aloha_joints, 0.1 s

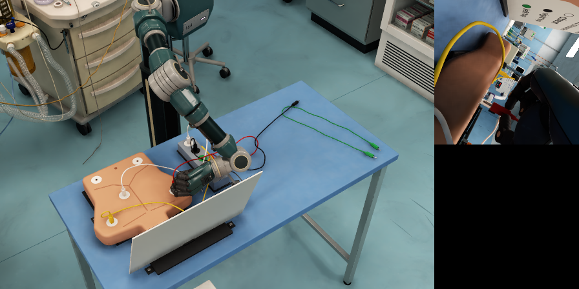R joints 87 35 -140 64 -107 111 -114, 436 -463 102, -91 -36 -22, 38 -93 -5, 1, tips 18 35 106, 19 57 107, 7 46 62, -10 43 56, -23 42 51. Torso joints 771. Base. Camera 1288 -1212 1340, -48 54 -69, 76 66 -1
[1.524, 0.615, -2.441, 1.115, -1.871, 1.942, -1.982, 0.02, 0.018, 0.035, 0.106, 0.019, 0.057, 0.107, 0.007, 0.046, 0.062, -0.010, 0.043, 0.056, -0.023, 0.042, 0.051, 0.771, 0.000, 0.000, 0.000]

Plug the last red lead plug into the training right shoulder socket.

[1.516, 0.612, -2.440, 1.110, -1.870, 1.939, -1.980, 0.00, 0.018, 0.044, 0.102, 0.021, 0.047, 0.100, 0.007, 0.046, 0.062, -0.011, 0.043, 0.055, -0.022, 0.042, 0.051, 0.771, 0.000, 0.000, 0.000]
